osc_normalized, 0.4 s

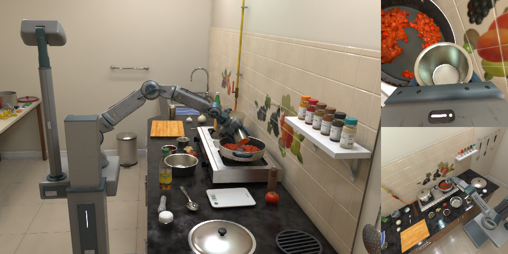R 73 -800 248, 0 -71 -70, -40 -64 65, 80. Base. Camera -1566 -272 861, 94 -14 -31, -14 -99 3

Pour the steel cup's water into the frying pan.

[-0.057, 0.094, 0.032, 0.103, -0.585, -0.457, -0.09, 0.000, 0.000, 0.000]
